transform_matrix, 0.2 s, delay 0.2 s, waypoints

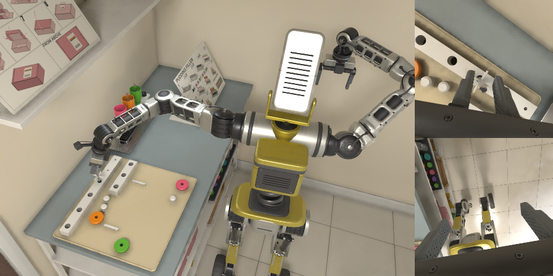R 366 -171 415, 0 0 -100, 0 -100 0, 110. L -81 735 131, -10 36 -93, 96 28 0, 30. Base. Camera -911 76 1250, 70 15 -70, 23 -97 2
right matrix: 1.000 0.000 0.000 0.366 0.000 -1.000 0.000 -0.171 0.000 0.000 -1.000 0.415; gripper: 0.110
left matrix: -0.256 0.961 -0.102 -0.081 0.891 0.276 0.361 0.735 0.375 0.002 -0.927 0.131; gripper: 0.030
base: 0.000 0.000 0.000

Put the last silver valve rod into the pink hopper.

left matrix: -0.255 0.961 -0.103 -0.081 0.891 0.276 0.361 0.736 0.376 0.000 -0.927 0.126
